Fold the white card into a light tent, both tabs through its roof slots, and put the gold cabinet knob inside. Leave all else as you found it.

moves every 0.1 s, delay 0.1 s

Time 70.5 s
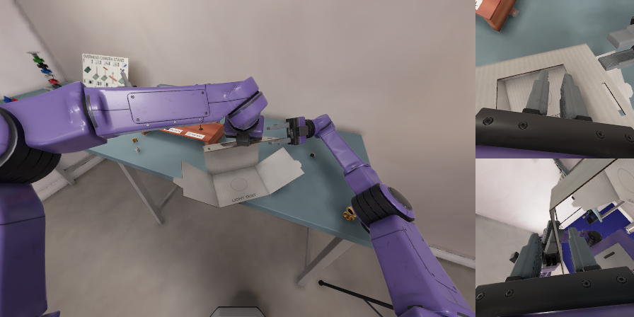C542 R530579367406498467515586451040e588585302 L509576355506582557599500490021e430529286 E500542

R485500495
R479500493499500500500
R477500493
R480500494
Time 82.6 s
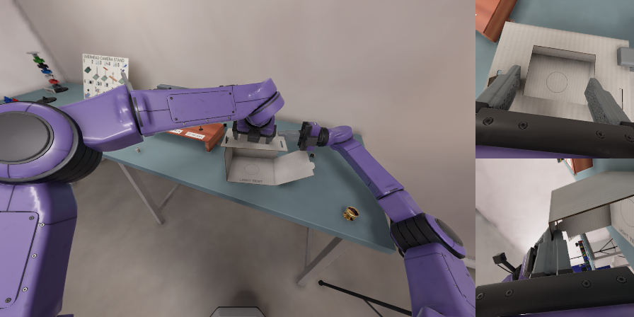C542 R539582373400499506498599485001e609595288 L515578363499582558599509490094e442531290 E500542

L500501500
hold
R500501501500501500519
hold
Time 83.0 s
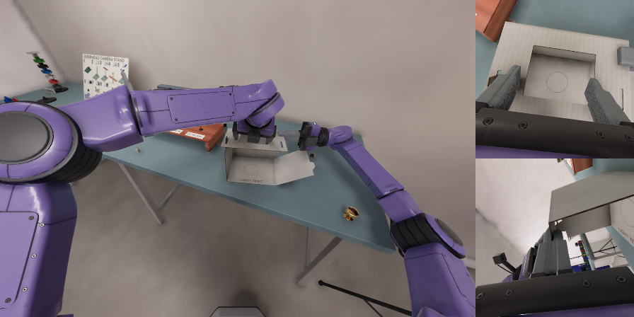C542 R539582373400499507498599485019e609595288 L515579363499581558599509490094e442531290 E500542

hold
hold
R501499499
R508500499500500499500
R518500498500501497500
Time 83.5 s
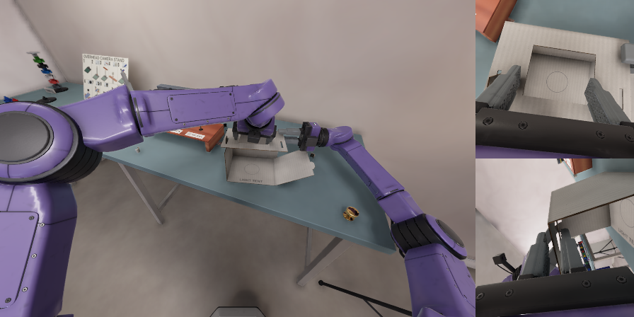C542 R540582373400500507499599485020e610595288 L515579363499582558599509490094e442531289 E500542

R532502495501502493500
R543503490503504487500e526482481
R552507484505507480500e535477471
R557510480507509474480e539473461
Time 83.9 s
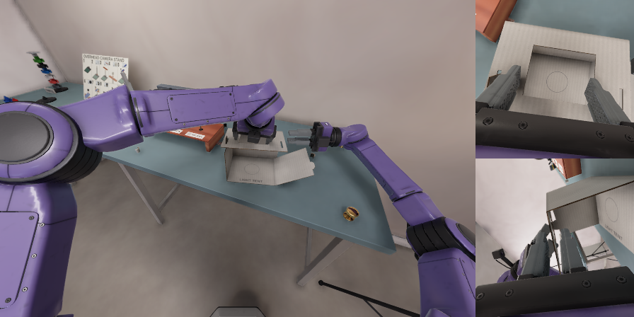C542 R553584370402513512511599488020e618590281 L514579363499582558599509490094e442531289 E500542

R558515477507510469500e536475458
R557519476508511467500
R550530476508512465500
R541541476508512464500
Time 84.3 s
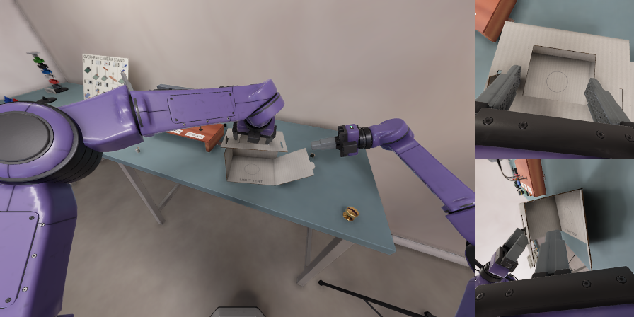C542 R573591363416546528546588493000e630582266 L515579363499582558599509490094e442531290 E500542

R526547478508511466500
R510548481507510472500
R493540485505507481500
R480529489503504489500
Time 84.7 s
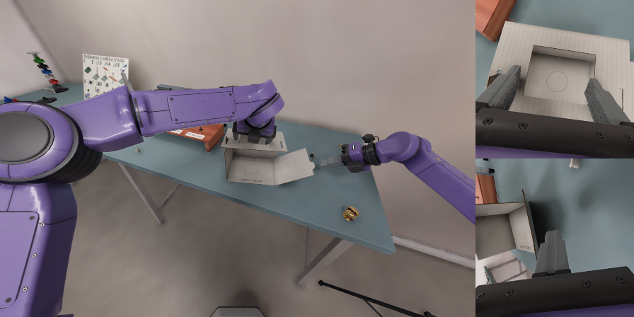C542 R578607356441569542573568492000e635579253 L514579363499582558599509490094e442531290 E500542

R472518493501501495500
R469509495
R470492498
R471476500
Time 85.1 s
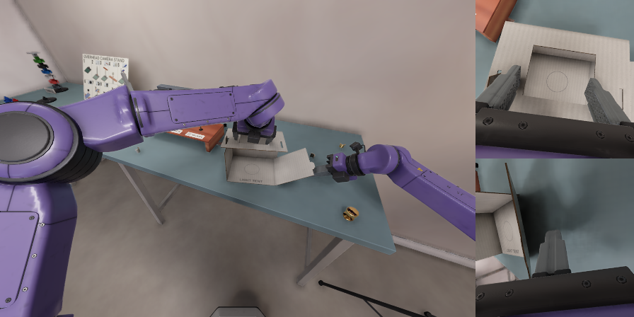C542 R569610354445571544576564492000e635579254 L515579363499582558599509490094e442531289 E500542

R470465502
R468461503
R463463504e488499529
R460467505
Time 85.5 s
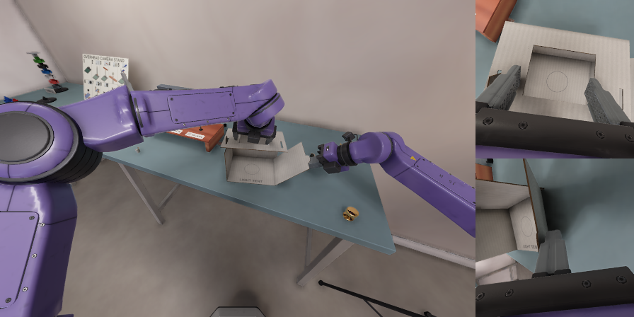C542 R557598355445571544576564492000e632578262 L514579363499582558599509490094e442531290 E500542

R460475505
R463482504
R471489503
R480494502
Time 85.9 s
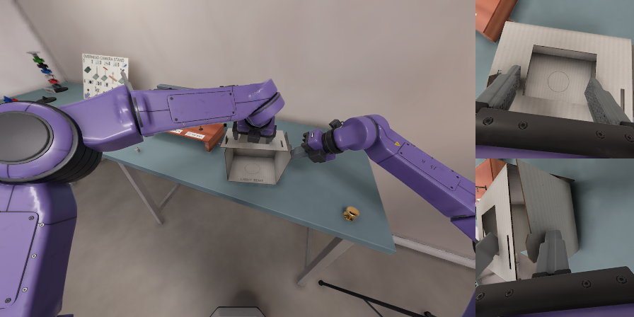C542 R545591356445571543576564492000e627577271 L515579363499582558599509490094e442531289 E500542

R490497501500500500500
hold
hold
hold
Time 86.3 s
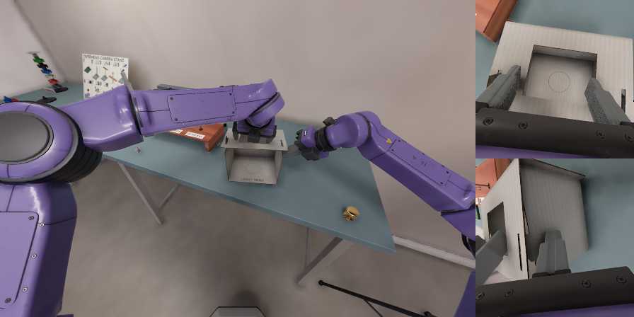C542 R542590356445571543576564492000e626577273 L515579363499582558599509490094e442531289 E500542

hold
L500501500
L500503500
L500505500
L500506499
L500507499
L500507499
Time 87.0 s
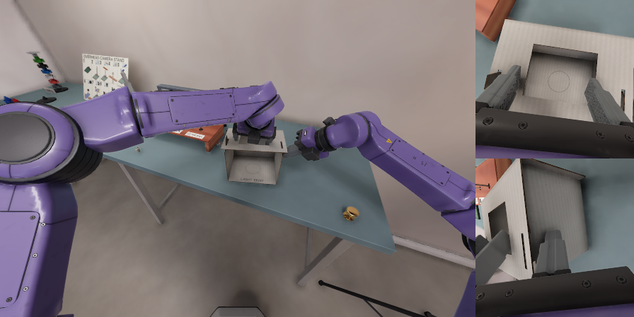C542 R542590356445571543576564492000e626577273 L515580362499582558599509490094e442532290 E500542

R500501500 L500507500
R501503500 L500507500
R501504500 L500506500
R501504500 L500506500
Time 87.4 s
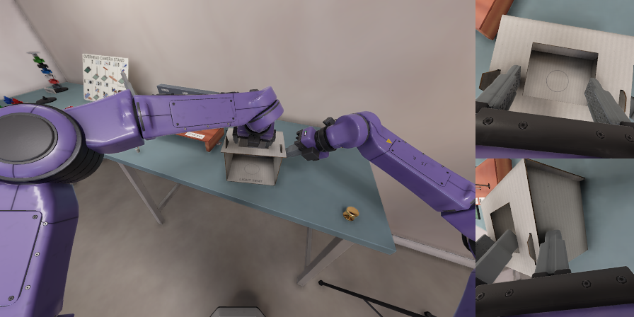C542 R542590356445571543576564492000e626577273 L515582362499581558599509490094e442532290 E500542

R500503500
hold
hold
L501505500
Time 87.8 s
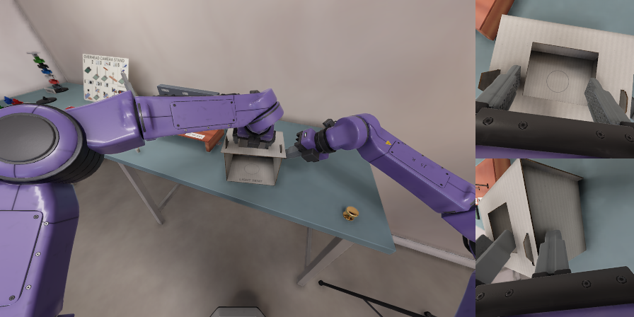C542 R542591356445571544576564492000e626577273 L515582363498581559599510490094e442532290 E500542

hold
R501501501
R505504500 L500500499
R510507498 L500495498
R518513496 L497485495
R526516493501499499500 L492474491
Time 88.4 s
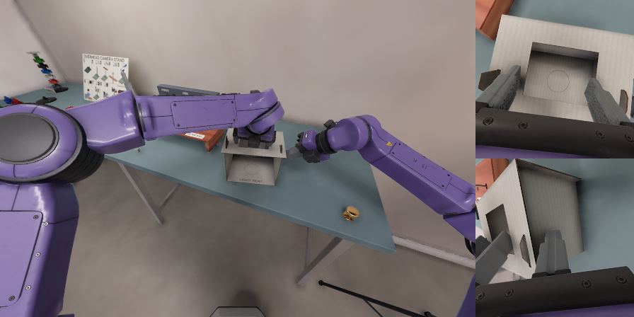C542 R544593356445571543576564492000e628578270 L515582362498581558599510489094e441532289 E500542

R534517486503497497500 L482467484500499499500
R541515479506494495500 L473466478
R544510470510491492500 L461469472499498499500
R545504462514487488540 L452474468498497498466
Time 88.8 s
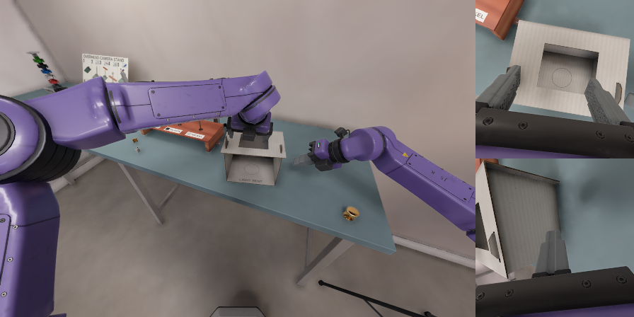C542 R557599351445571544579562499000e634577256 L508571356499581558599508490094e432526284 E500542

R545500455517484484540 L444482466498496498500
R544499451519482482540 L439489466499496498500
R543502448519482481523e500481418 L436495468499496497500
R541504447519482480500e491480418 L435498470499495497500
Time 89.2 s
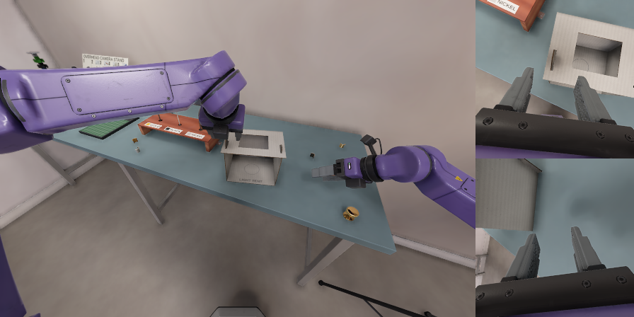C542 R573599335450571550586544525060e638572230 L489565345499582557600505494060e412525274 E500542

R540506448518483479500 L436499472499495497500
R537508451516484479500 L439499473499496497500
R534507458514486481500 L447499477499497498500
R528507466511489484500 L457499481499497499500
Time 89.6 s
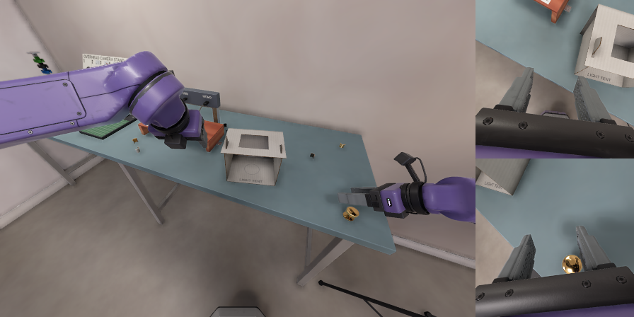C542 R587601318457570556586514549060e632568204 L467564335500582557600501499060e393531261 E500542

R518505479507493490500 L472499488499498500500
R509503490 L487500495499499500500
hold
hold
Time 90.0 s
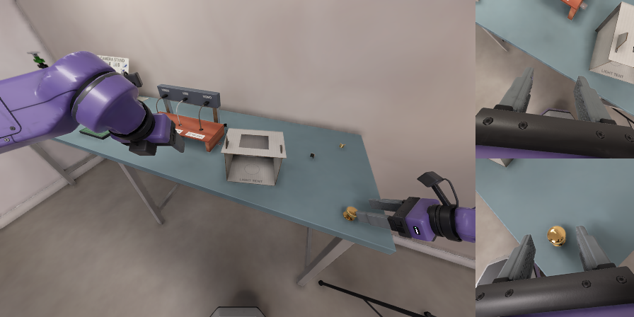C542 R593603311460570559583500556060e627569196 L458564331500583557600500501060e388534257 E500542

hold
R499502501
R498506503e502497504
R496512506e503494507
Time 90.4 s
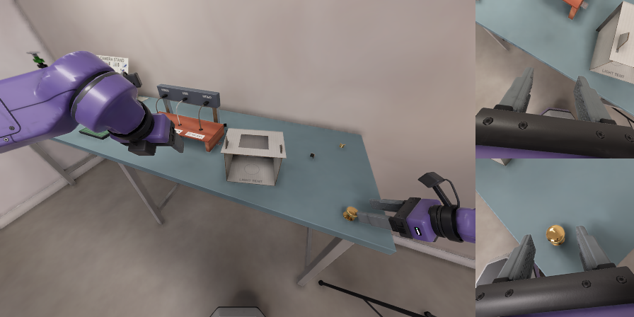C542 R593603311460570559583500556060e628569196 L458564331500583556600500501060e388534257 E500542

R494517508e505497509
R493520509e506498513
R492521510
R493520509
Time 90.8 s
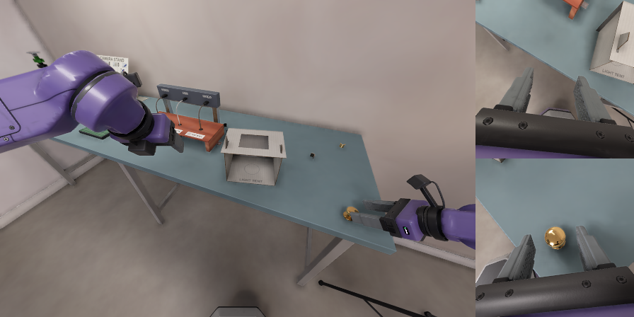C542 R591609314460570558582500557060e630567200 L458564331499583556600500501060e388534257 E500542

R494517508
R497510505
hold
hold
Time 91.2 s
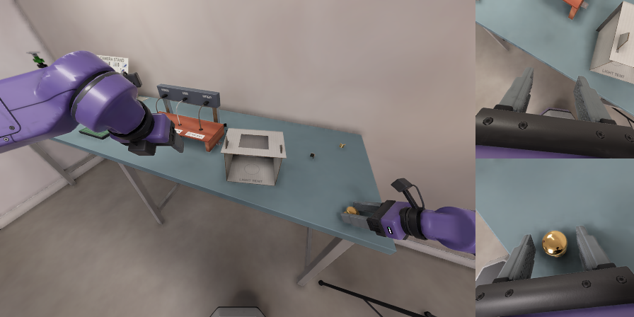C542 R589614316460570558582500557060e631567203 L458564331499583556600500501060e388534257 E500542

hold
R500500500500500500462
hold
hold
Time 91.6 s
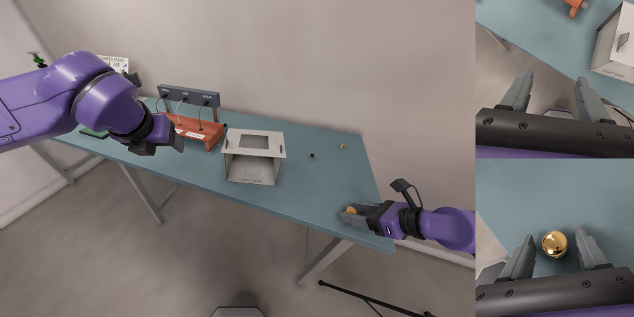C542 R589614316460570559583500556032e631567203 L458564331500583556600500501060e388534257 E500542

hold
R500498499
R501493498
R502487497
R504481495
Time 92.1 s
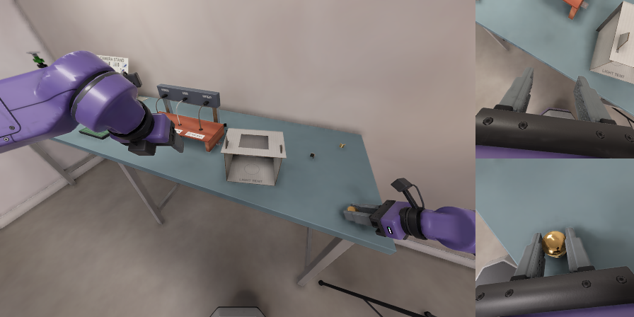C542 R589612316460571559583500556032e631568202 L458564331499583556600500501060e388534257 E500542

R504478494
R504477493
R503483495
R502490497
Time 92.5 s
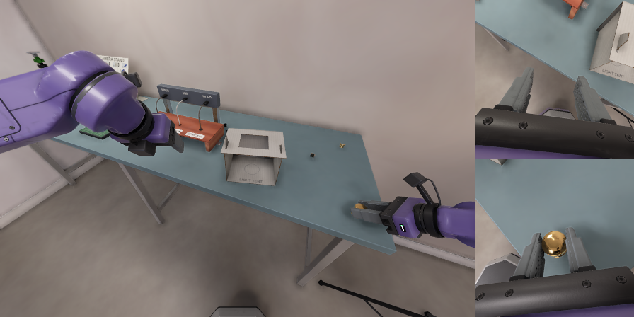C542 R591605314460571559583500556034e629568199 L458564331499583556600500501060e388534257 E500542

hold
hold
hold
R495498504498501500500e504496507
R489496509497502501500e507493517
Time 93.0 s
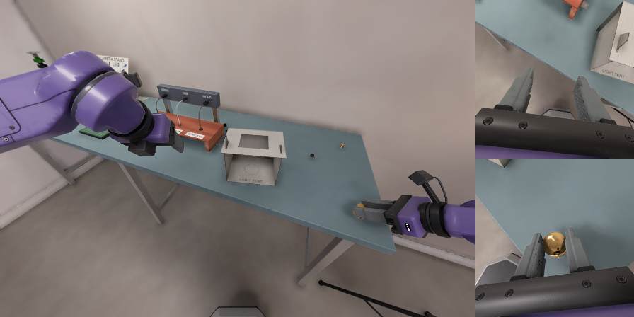C542 R591604313460571558583500556032e629568199 L458564331499583556600500501060e388534257 E500542

R479494516494504502500
R470492521492506502500
R459491525491509503500
R450490525491511502500
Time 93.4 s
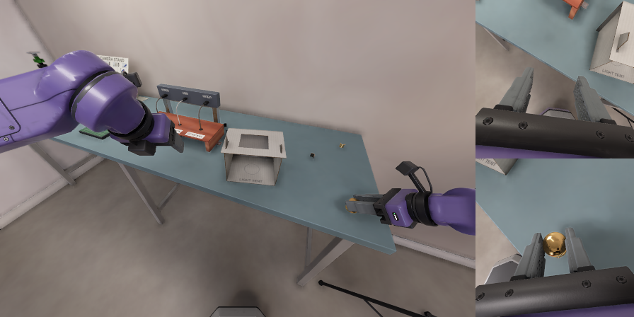C542 R583602319462574555585506552032e635567213 L458564331499583556600500501060e388534257 E500542

R443491522492513502500
R439493518494515501500
R437496515497516499500
R436499512500517498500
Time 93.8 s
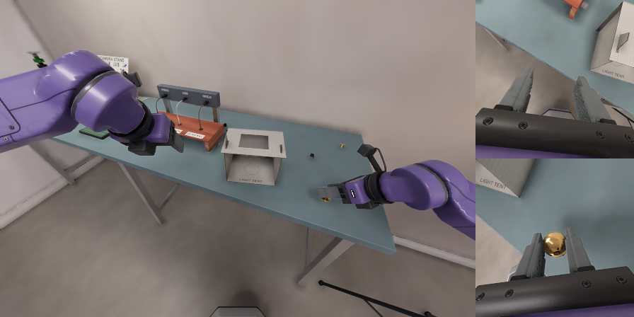C542 R564600326469579552592512537032e637574242 L458564331499583556600500501060e388534257 E500542

R436501511502517497500e470516596
R436504510504517497500
R437507511506517496500
R438510513507517496500
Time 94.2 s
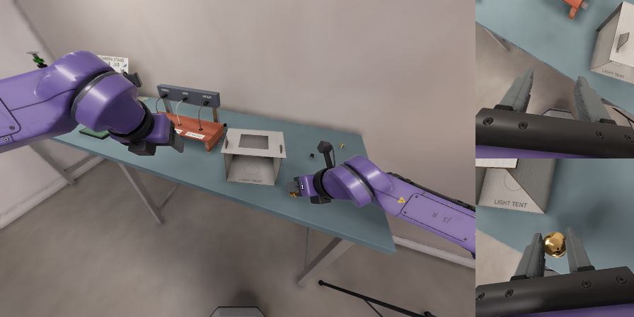C542 R541601330483579559598508517032e625579275 L458564331499583556600500501060e388534257 E500542

R441512516508516496500
R446513519508514496500
R457515525508512496500
R469515532506509497500
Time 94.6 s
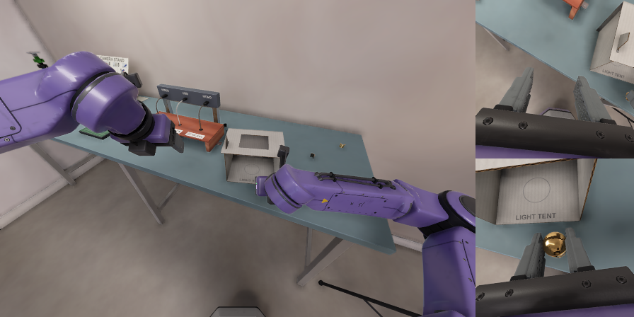C542 R521605336499574567600502499032e603575295 L458564331499583556600500501060e388534257 E500542

R483515538504505498500
R494513542502502499500
R502512542e495516502
R505510539e496516501
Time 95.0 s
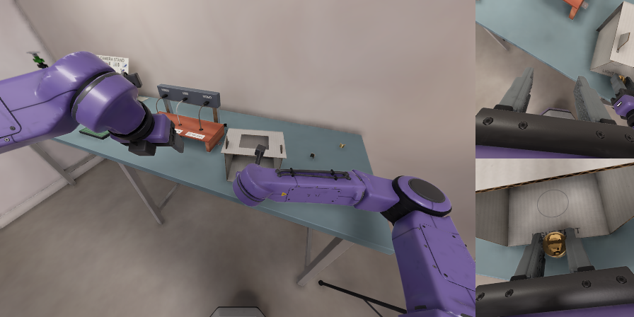C542 R515610349506571570600500492032e595577300 L458564331499583556600500501060e388534257 E500542

R505509532500500500500
R505507526
R504506517
R503505510
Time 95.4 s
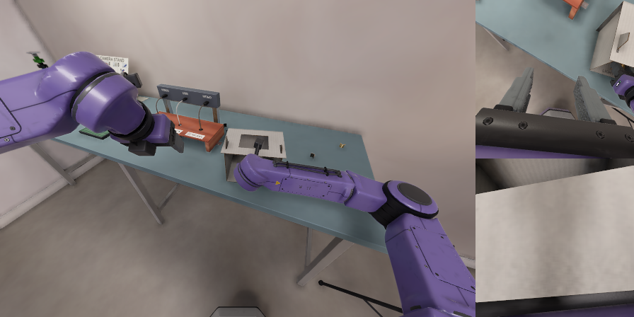C542 R516613360506571571600500491032e594581300 L458564331500583556600500501060e388534257 E500542

hold
R502505503
hold
hold
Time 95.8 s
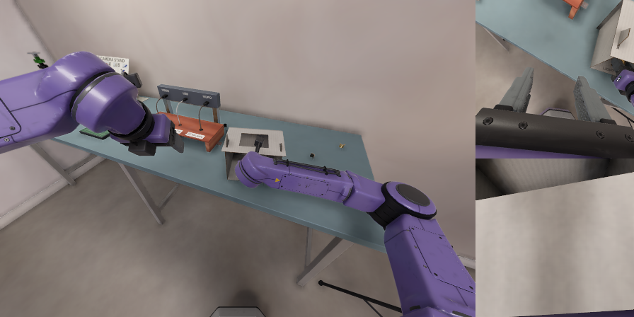C542 R516613361506570571600500492032e594581300 L458564331500583556600500501060e388534257 E500542

hold
R500500501500500500500
hold
hold
hold
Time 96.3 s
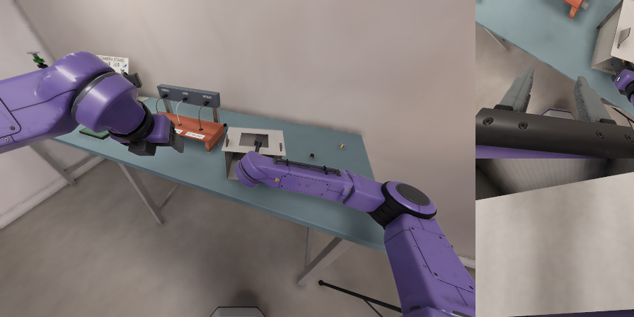C542 R516613361506570571600500491032e593581300 L458564331500583556600500501060e388534257 E500542

hold
R501500499500500500523
hold
R500501500
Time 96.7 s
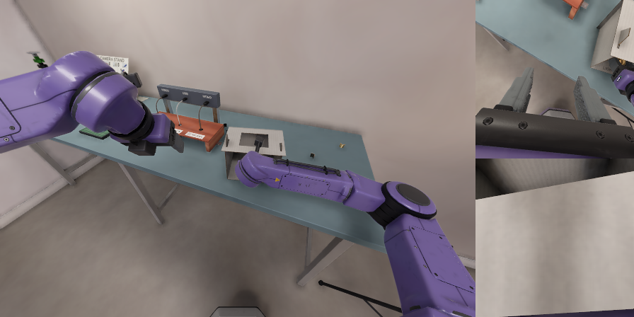C542 R516613361506570571600500491055e594581300 L458564331500583556600500501060e388534257 E500542

R500501497
R500502492499500500500
R499498482
R498492471
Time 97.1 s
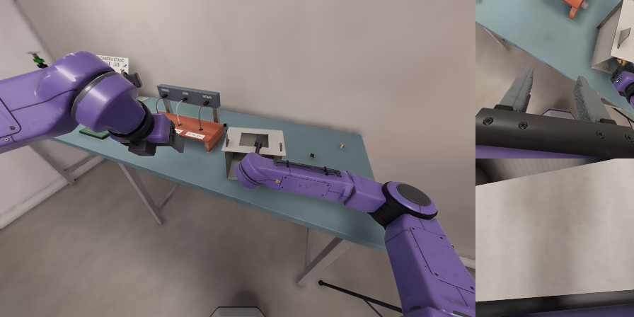C542 R516613359506571570600500492055e594580300 L458564331500583556600500501060e388534257 E500542

R496482463
R495474458
R495470460
R495470464
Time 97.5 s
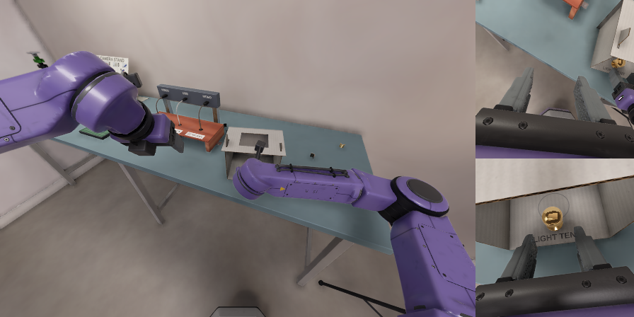C542 R515606345506571571600500492055e595574299 L458564331500583556600500501060e388534257 E500542

R497477474
R498487485
hold
L500500500
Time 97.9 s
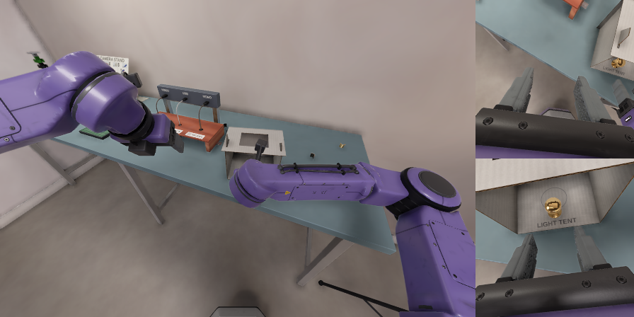C542 R514600338506571570600500492055e594569299 L458564331500583556600500501060e388534257 E500542

hold
hold
hold
hold
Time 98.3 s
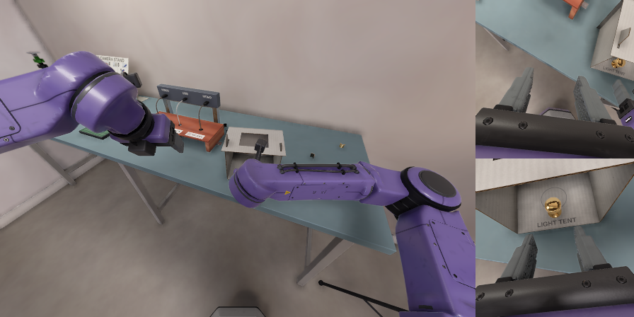C542 R514600338506571570600500491055e594569299 L458564331500583556600500501060e388534257 E500542

hold
hold
hold
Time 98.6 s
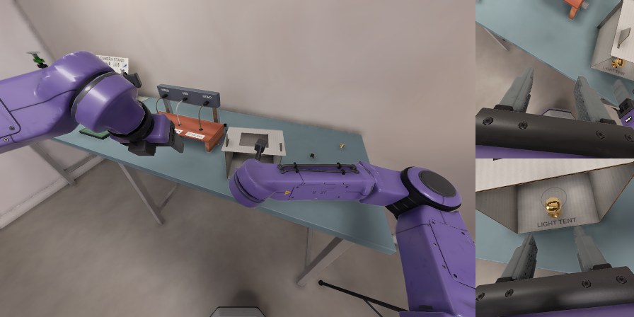C542 R514600338506571570600500491055e594569299 L458564331500583556600500501060e388534257 E500542

hold
hold
hold
hold
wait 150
done
